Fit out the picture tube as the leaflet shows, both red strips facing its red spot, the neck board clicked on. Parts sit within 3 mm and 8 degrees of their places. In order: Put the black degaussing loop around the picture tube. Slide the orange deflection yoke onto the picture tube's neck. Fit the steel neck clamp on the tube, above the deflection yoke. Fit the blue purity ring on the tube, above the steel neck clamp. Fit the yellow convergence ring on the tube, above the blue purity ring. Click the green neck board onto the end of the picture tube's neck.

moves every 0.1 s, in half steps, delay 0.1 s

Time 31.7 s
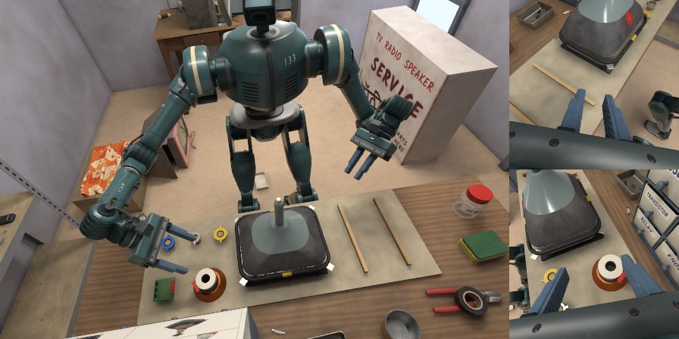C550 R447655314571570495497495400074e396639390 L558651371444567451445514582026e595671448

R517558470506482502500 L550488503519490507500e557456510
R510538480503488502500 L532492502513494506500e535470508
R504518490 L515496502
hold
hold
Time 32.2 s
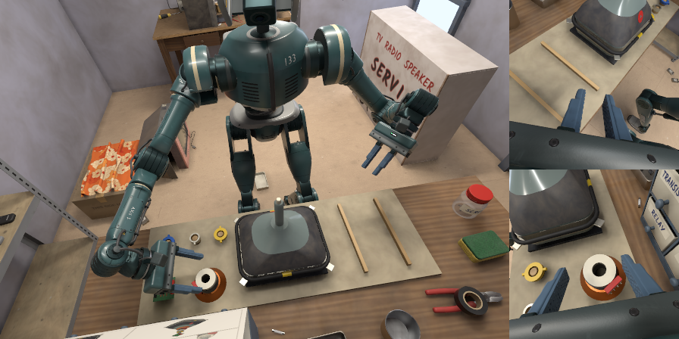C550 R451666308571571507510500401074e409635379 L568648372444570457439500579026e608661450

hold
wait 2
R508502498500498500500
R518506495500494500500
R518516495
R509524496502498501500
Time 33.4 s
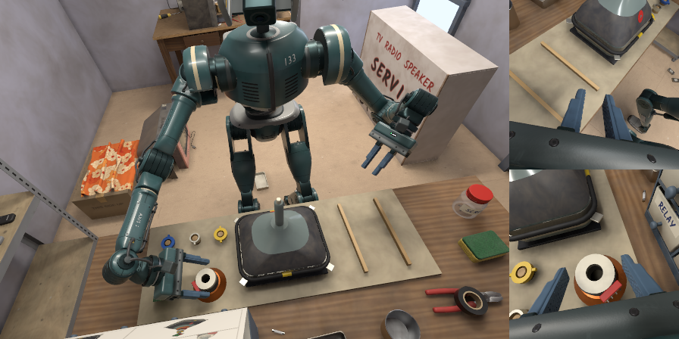C550 R454674307570571509513500401074e414636377 L567648372444570457439500579026e608661450

hold
hold
R500500500500500500471
hold
hold
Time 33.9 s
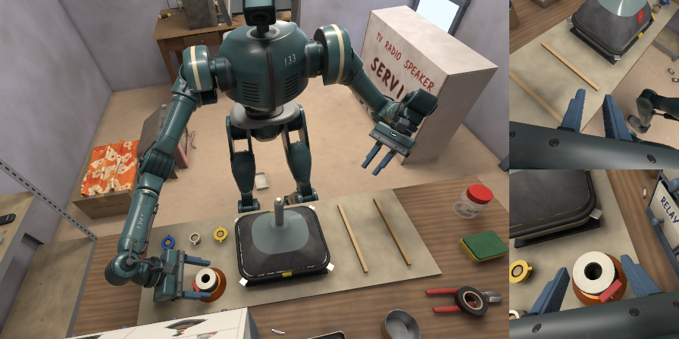C550 R454675307570571509513500401063e414636377 L567648372444570457439500579026e608661450

hold
hold
hold
R500496500
R500482500
R502462501
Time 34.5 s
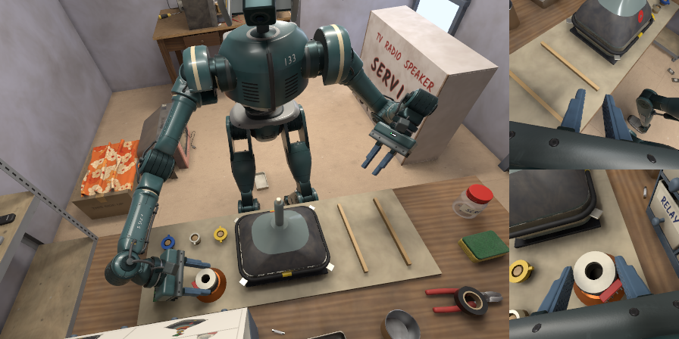C550 R454675308570571510513501401057e414637378 L567648372444570457439500579026e608661450

R508434503498508499500
R515414510500516500500
R523410517500526500500
R531416522501534498500e466522531
R534420524501536498500
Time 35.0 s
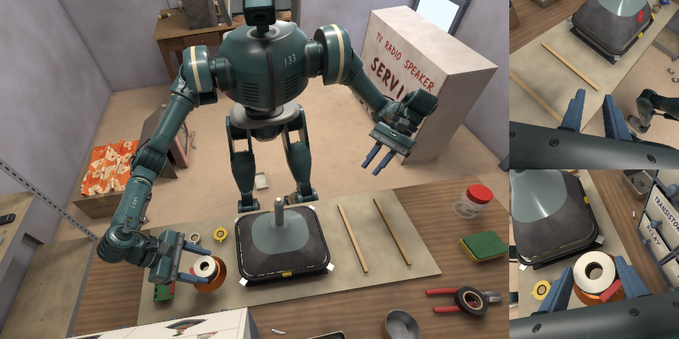C550 R459654311570571495494500400057e405638383 L567648372444570457439500579026e608661450

R534420524500538500500
R536418525500538500500
R536420525503536499500
R534420524501536498500
R534422524500538500500e505484489
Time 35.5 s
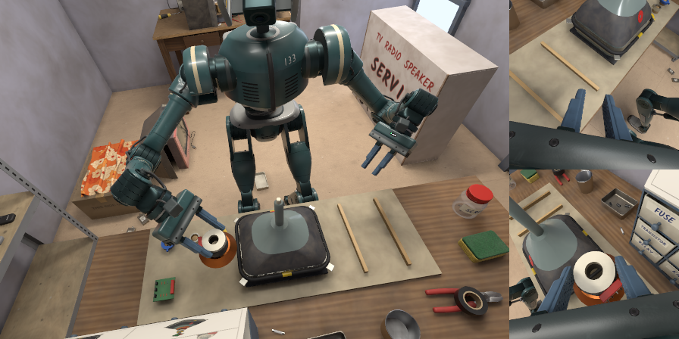C550 R467634317565571474463500407057e401638386 L567648372444570457439500579026e608661450

R534424524500538500500
R534430524503538499500 L500500500
R534438524503538499500
R534444524500538500500
R534454524500538500500
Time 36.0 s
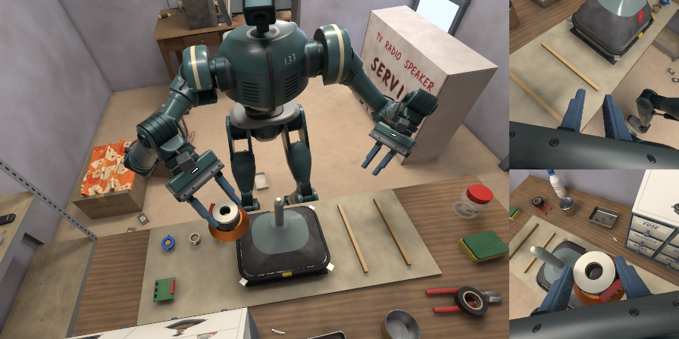C550 R476616323552571452432500427057e404632381 L567648372444570457439500579026e608661450

R534460524500536500500
R533466526500536500500e533460471
R533472526500538500500e523444475
R532478525501538498500e524434477
R532482525501538498500e530430479
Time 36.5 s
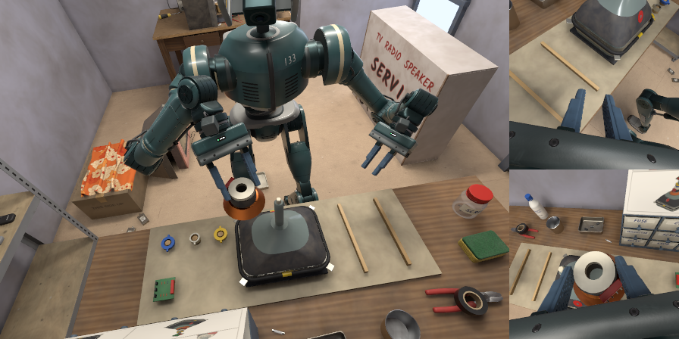C550 R485606330532570437411500455057e412621373 L567648372444570457439500579026e608661450

R533486526500538500500e532430480
R533488526500538500500e541428481
R533494526502538501500e545430486
R533496526501538498500e551432490
R532500528500538500500e555432495
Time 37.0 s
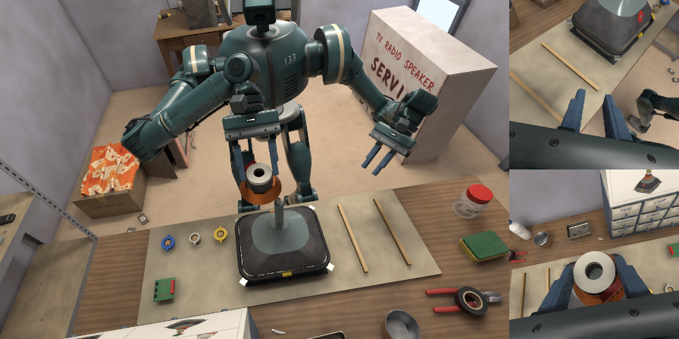C550 R494604337508571430401500489057e422602368 L567648372444570457439500579026e608661450

R533500526500538500500e556422502
R535500527501538498500e556416509
R532500528501538498500e559418516
R531500527500536500500e563426521
R529500525500532500500e559440523
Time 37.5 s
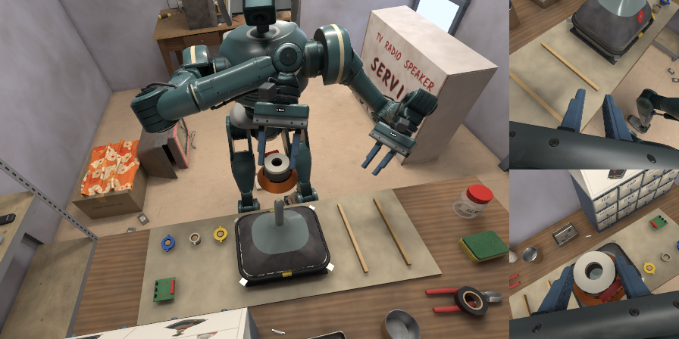C550 R504605345481571432404500527057e440577370 L567648372444570457439500579026e608661450

R521498518500524500500e545458519
R513498513500514500500e527476513
R506498506500506500500e513488506
hold
hold
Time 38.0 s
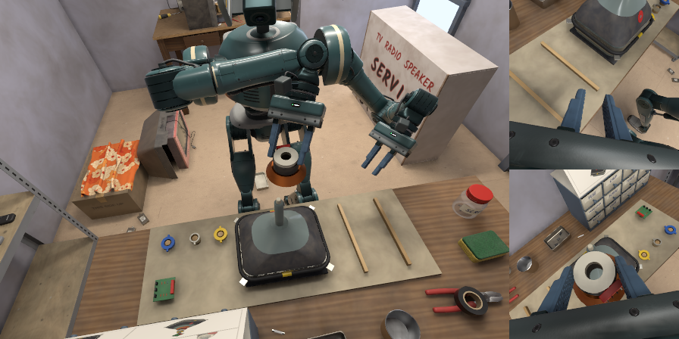C550 R507605347472571435408500540057e447571373 L567648372444570457439500579026e608661450

hold
R495500485e492490505
R490500467e485480509
R482500446498502499500e480474513
R479502432e479472515
R479510439e484480511
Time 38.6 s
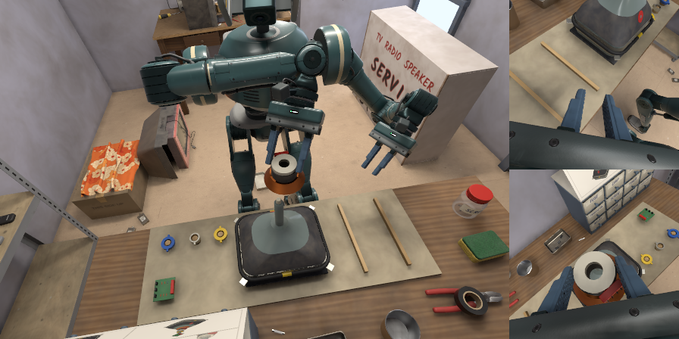C550 R505606341472571435408500540057e445568375 L567648372444570457439500579026e608661450

R486520458500502500500e490498501
R492536479e495514492
R498548492e499518490
R500542500
R501532503
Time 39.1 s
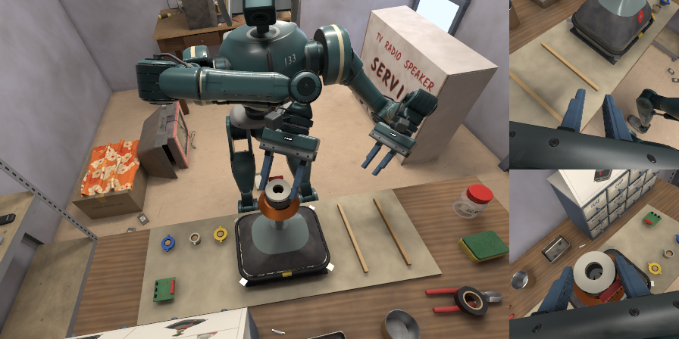C550 R501614330471571436409500541057e442568374 L567648372444570457439500579026e608661450

R502530501
R500532500
R500544500
R500558500
R500564500
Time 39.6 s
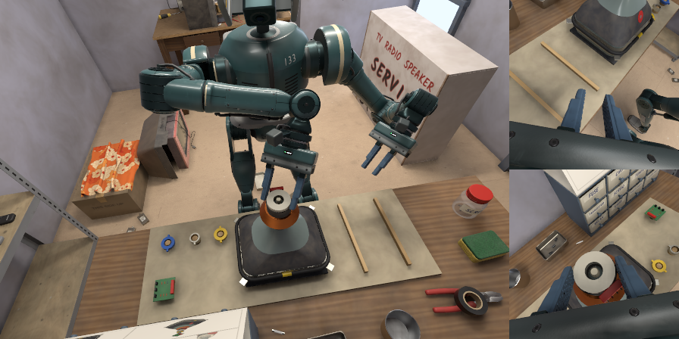C550 R502624331471571436409500541057e443572372 L567648372444570457439500579026e608661450

R500562500
R501550498
R500536500
R500524500
R501518498500500500517
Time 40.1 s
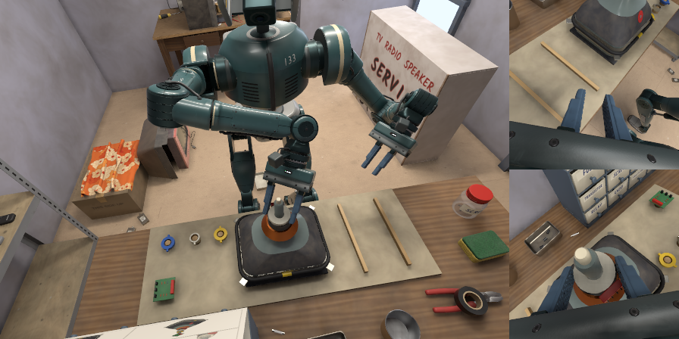C550 R502639331471571436409500541057e444580369 L567648372444570457439500579026e608661450

hold
hold
R499500502
hold
hold
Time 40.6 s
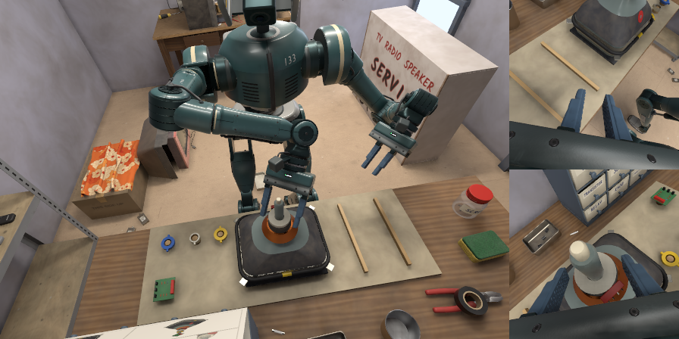C550 R502641331472571436409500541074e445581369 L567648372444570457439500579026e608661450

hold
R505488510
R511474524500500500473
R510460540500496500500
R503454552500492500500
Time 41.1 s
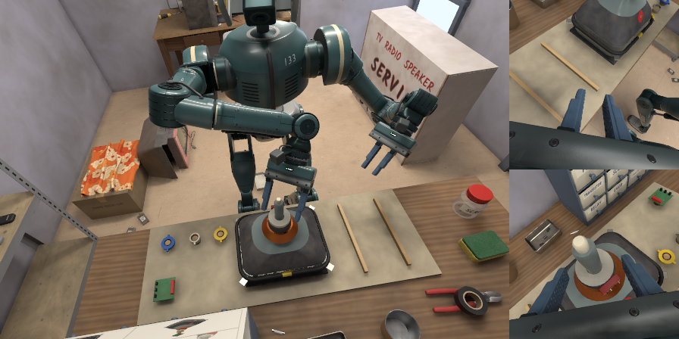C550 R503636335472571435408500539066e445578370 L567648372444570457439500579026e608661450

R478464553500482500500
R454480546500472500500
R436496537502466501500e399486517
R430508531503464499500e389496522
R429520521503462499500e381514526
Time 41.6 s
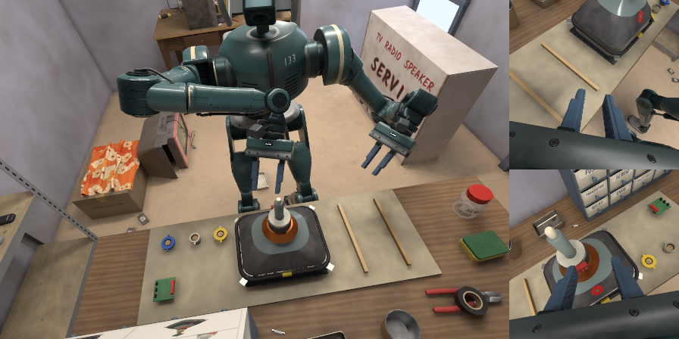C550 R493631347487571431402500518047e430573373 L567648372444570457439500579026e608661450

R430530513502462501500e379528534
R430542503502462501500e377542545
R432550495502462501500e380552554
R434556489502464501500
R433558486502464501500
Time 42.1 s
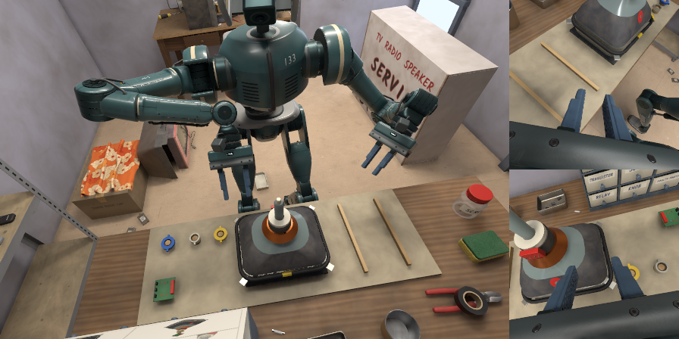C550 R473643348514573433402500479047e391585387 L567648372444570457439500579026e608661450

R433560483502462501500
R431560485502462501500
R431560485502462501500
R434558484502460501500
R434558484502460501500e466540568
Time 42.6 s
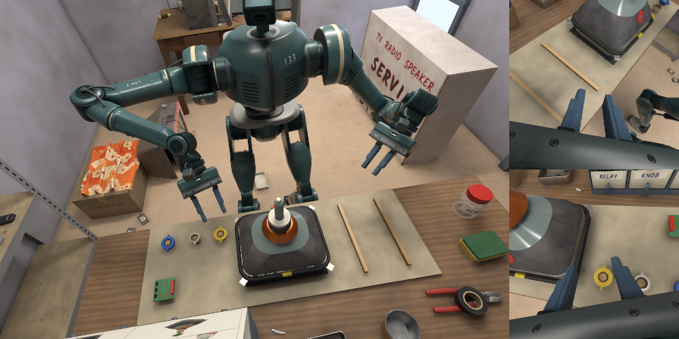C550 R456658344534574442414499449047e373598407 L567648372444570457439500579026e608661450

R436556485502462501500
R439554487502464501500
R444548488500466500500
R456536491499474502500
R471524493499482502500
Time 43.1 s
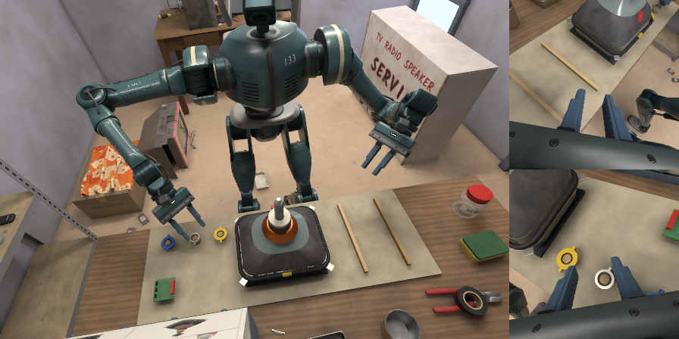C550 R440672341550575457435501424047e368605419 L567648372444570457439500579026e608661450

R488510497
hold
R500500500
hold
R500502500
R503506502500498500500
R508514503500496500500
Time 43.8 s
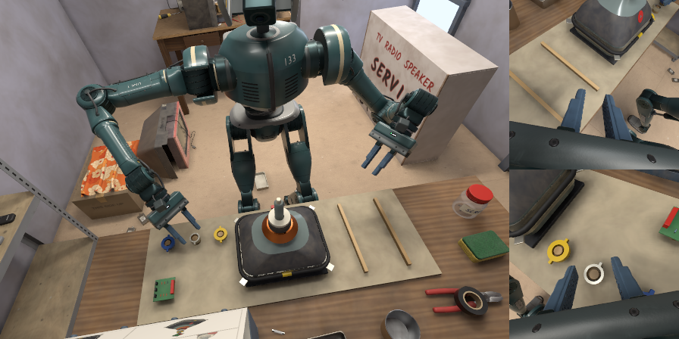C550 R438674340552575460439500420047e368605419 L567648372444570457439500579026e608661450

R508520503500496500500
R504524500
R502524501
R500520500
R500510500
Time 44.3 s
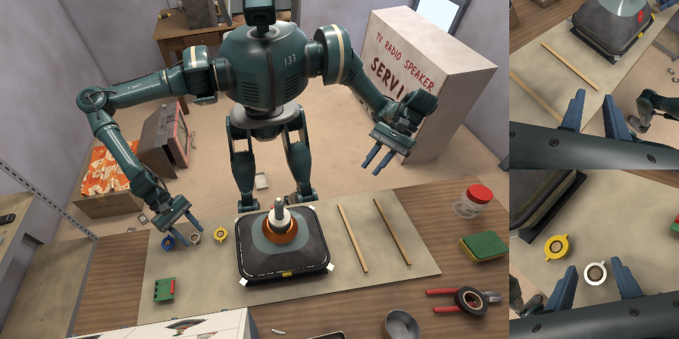C550 R439680341553575462441500419047e369606416 L567648372444570457439500579026e608661450

hold
R500500500
hold
R500500500500500500478
hold
hold
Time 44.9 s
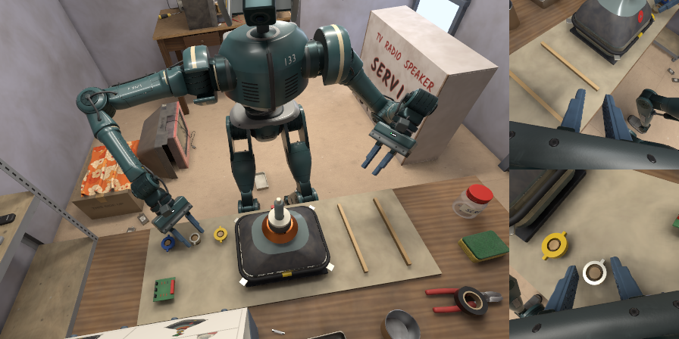C550 R439681341553575461441500419037e369606416 L567648372444570457439500579026e608661450

hold
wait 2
R500498500
R500486500
R500468500
R508442498500504500500
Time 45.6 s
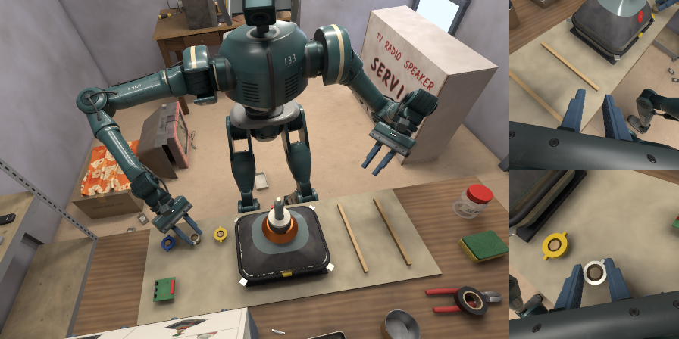C550 R439680341553575462441500419030e369605416 L567648372444570457439500579026e608661450

R518420497500512500500
R531408496500522500500
R544406495501530498500
R549406493501534498500
R550406492503536499500
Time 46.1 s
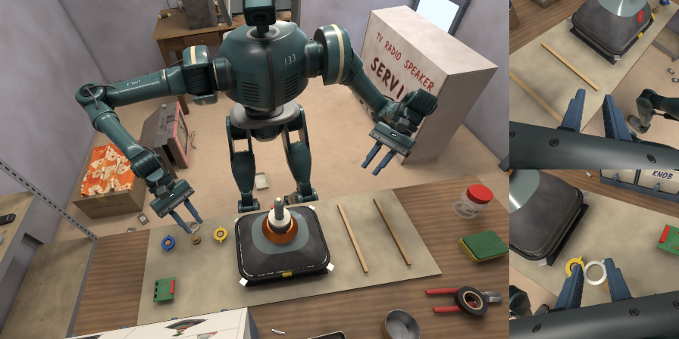C550 R445659340547575454430500429030e368603419 L567648372444570457439500579026e608661450

R550406492503536499500
R550406492501534498500
R549410493500536500500
R551414494500536500500
R552424493501536498500e561430437
